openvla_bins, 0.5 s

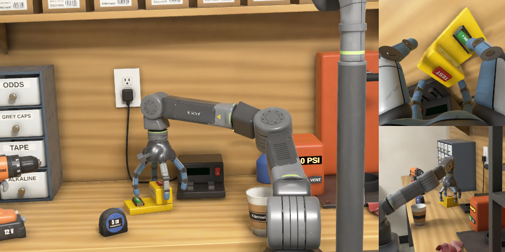R -86 186 1877, 4 98 20, -28 -18 94, 125, tips 0 -70 147, 70 0 147, 0 71 147, -70 0 147. Camera 611, -4 -98 -20

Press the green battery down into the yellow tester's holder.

130 88 116 128 128 128 213 128 128 128 128 128 128 128 128 128 128 128 128
